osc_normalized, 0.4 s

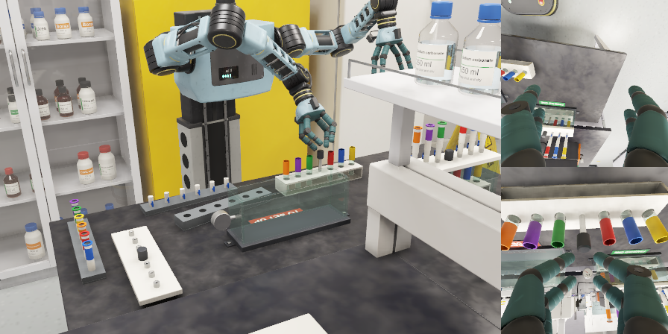R 427 93 136, 66 -4 -75, 12 99 5, 24, tips 19 -20 131, 19 20 131, -19 20 131, -19 -19 131. L 340 462 293, 26 0 -97, 0 100 0, 112, tips 19 66 131, 19 -66 131, -19 -66 131, -19 66 131. Base. Camera 1462 -810 615, -78 49 -38, 54 84 -3

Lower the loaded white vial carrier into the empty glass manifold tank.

[0.004, -0.002, -0.072, -0.004, 0.003, -0.001, 0.56, 0.000, 0.000, 0.000, 0.000, 0.000, 0.000, 0.000, 0.000, 0.000, 0.000, 0.000, 0.000, 0.000, 0.000, 0.000, 0.000, 0.000, 0.000, -1.00, 0.000, 0.000, 0.000, 0.000, 0.000, 0.000, 0.000, 0.000, 0.000, 0.000, 0.000, 0.000, 0.000, 0.000, 0.000]
